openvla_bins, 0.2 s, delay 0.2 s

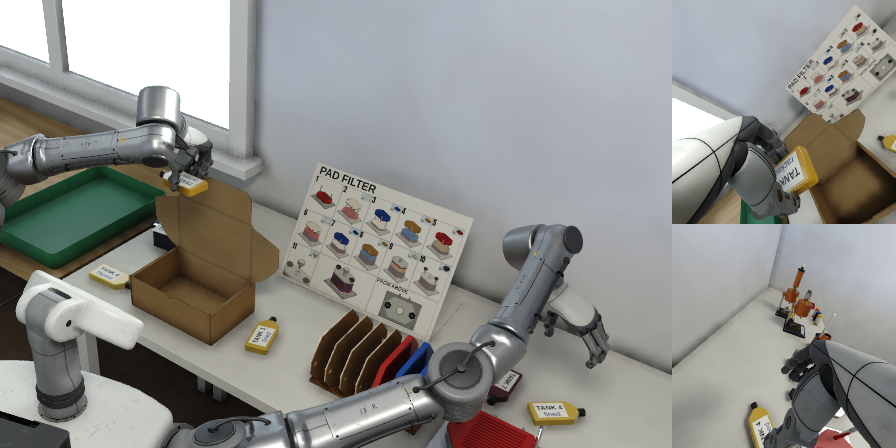R 463 229 1525, 9 74 67, 73 41 -55, 84, tips 11 1 134, 25 101 135, 6 101 135, -11 102 131. L -307 -92 1616, -28 74 61, -53 42 -74, 47, tips 13 -17 134, 25 -79 135, 7 -82 136, -11 -80 132. Base. Camera 1152, 8 -85 -53

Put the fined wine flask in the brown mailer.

126 161 145 126 146 140 205 128 128 128 128 128 128 128 128 128 128 128 128 128 156 148 128 128 128 79 128 129 128 128 128 128 128 128 128 128 128 128 128 128 128
